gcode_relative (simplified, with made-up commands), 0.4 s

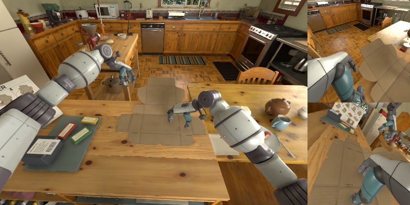R 694 -59 35, 0 2 -100, 34 94 2, 79, tips 21 9 154, 29 108 155, 5 108 156. L 865 277 166, -35 -34 -88, -93 26 27, 34, tips 23 -20 138, 23 -95 140, 8 -54 93. Base. Head 9 41. Camera 166 12 645, 74 11 -66, 15 -99 0

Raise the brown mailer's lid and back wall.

T1 G91 G1 X6.7 Y-38.4 Z11.9 A0.5 B0.5 C-15.6 S79.8
T2 G91 G1 X8.0 Y19.1 Z-14.7 A-7.7 B-1.6 C2.1 S34.1
